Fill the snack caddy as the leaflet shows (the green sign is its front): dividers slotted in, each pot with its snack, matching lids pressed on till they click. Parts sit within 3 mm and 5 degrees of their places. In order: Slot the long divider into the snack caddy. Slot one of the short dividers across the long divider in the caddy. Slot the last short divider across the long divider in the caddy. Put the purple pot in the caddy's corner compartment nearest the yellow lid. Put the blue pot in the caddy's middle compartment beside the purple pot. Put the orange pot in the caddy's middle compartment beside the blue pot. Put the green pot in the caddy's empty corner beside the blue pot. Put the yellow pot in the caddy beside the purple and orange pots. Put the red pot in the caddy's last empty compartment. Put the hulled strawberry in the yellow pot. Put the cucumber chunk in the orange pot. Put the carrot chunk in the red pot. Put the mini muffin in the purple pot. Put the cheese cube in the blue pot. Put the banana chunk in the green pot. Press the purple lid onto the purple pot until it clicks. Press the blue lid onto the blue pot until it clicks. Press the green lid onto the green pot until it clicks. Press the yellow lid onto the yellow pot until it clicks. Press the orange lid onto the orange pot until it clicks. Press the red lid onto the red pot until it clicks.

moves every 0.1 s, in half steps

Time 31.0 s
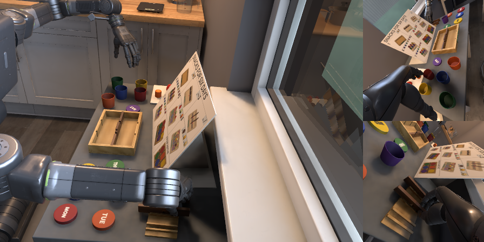C534 R509651371526597499502500600003t517540624i522559624m504558622r490540566l479539560e424595344 L448624540500600500432500573096t515512623i521394624m504394625r487393622l472396602e362588586

R494442502502500500500
R482426503504500500500e483466477
R451428512506500498500e456468446
R419448527508500498500e431478427
R402472548510500500500e425492429
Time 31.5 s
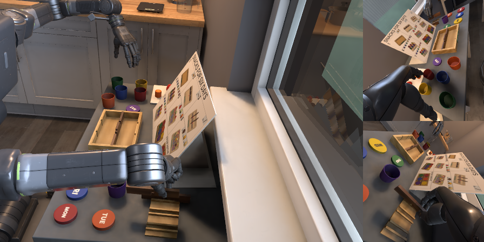C534 R499637374527596503502496600003t517540624i522559624m504558622r490540566l479539560e416589334 L448624540500600500432500573096t515512623i521394624m504394625r487393622l472396602e362589586

R407486568512500501500e438498447
R422498591512500501500e459504468
R440500604510500500500e483502487
R451500612510500500500e500502500
R457498614510500500500e512502508
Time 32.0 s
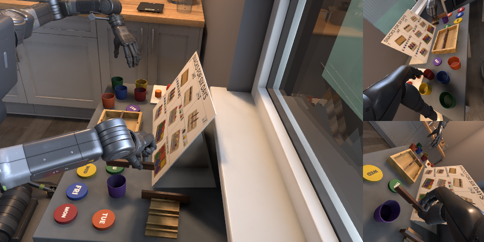C534 R483636398527596511503488599003t517540624i522559624m504558622r490540566l479539560e407589327 L448624540500600500432500573096t515512623i521394624m504394625r487393622l472396602e363589586

R461498614510500498500e519500515
R463498615510500498500e527500521
R465498615510500498500e533498527
R465498615512498501500e539498534
R465498613512498499500e540494538
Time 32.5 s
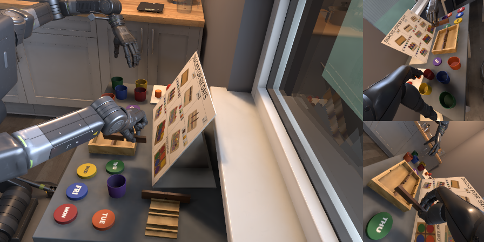C534 R474636427527595519502480598003t517540624i522559624m504558622r490540566l479539560e414588333 L448624540500600500432500573096t515512623i521394624m504394625r487393622l472396602e363588586

R463498613510500498500
R463498615510500498500
R463502613510500498500
R468508603510500498500e546488560
R470514591508500498500
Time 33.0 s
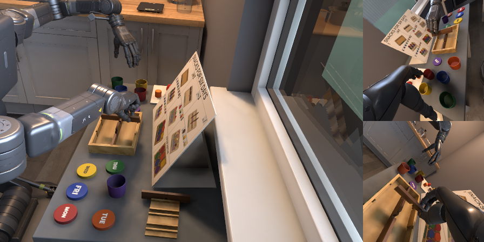C534 R466638454528593526502472596003t517540624i522559624m504558622r490540566l479539560e426586345 L448624540500600500432500573096t515512623i521394624m504394625r487393622l472396602e363588586

R479524563506500500500
R484532537504500500500
R493524514
hold
R498500498502500500500
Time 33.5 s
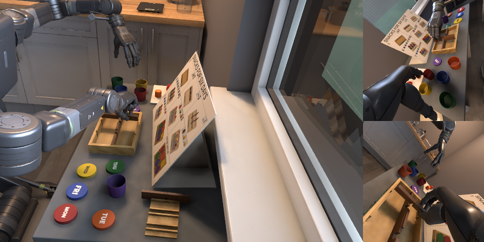C534 R464643461528592528502470595003t517540624i522559624m504558622r490540566l479539560e430588352 L448624540500600500432500573096t515512623i521394624m504394625r487393622l472396602e363588586

R498498498
hold
hold
R500498498498496500500
R502496498496488500500
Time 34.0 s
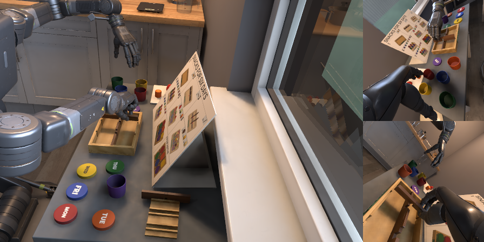C534 R464643461527592528501471596003t517540624i522559624m504558622r490540566l479539560e430588352 L448624540500600500432500573096t515512623i521394624m504394625r487393622l472396602e363588586

R502496498496484498500e506498508
R500500498
R498504498500496498500
R496504498500500496500
R496504496
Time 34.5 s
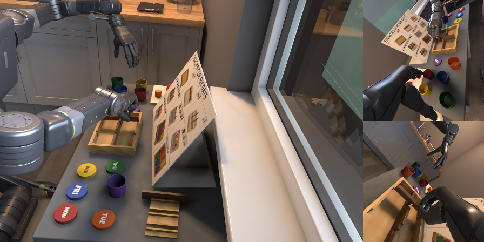C534 R464644461527592529494472596003t517540624i522559624m504558622r490540566l479539560e430588353 L448624540500600500432500573096t515512623i521394624m504394625r487393622l472396602e363589586

R494504496500498498500
hold
R494502498
R496502498502500502500
R496502500502500506500
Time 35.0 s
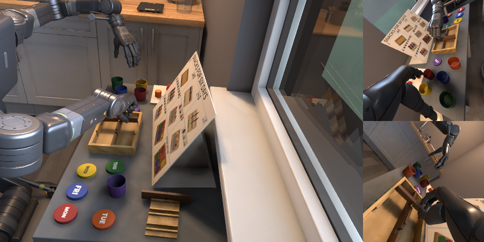C534 R464645461527592529493471596003t517540624i522559624m504558622r490540566l479539560e430589352 L448624540500600500432500573096t515512623i521394624m504394625r487393622l472396602e363589586

R498502498498500506500
R498500498494502504500
R500500498488504501500
R500498502482504501500e515460529
R500498504478502501500
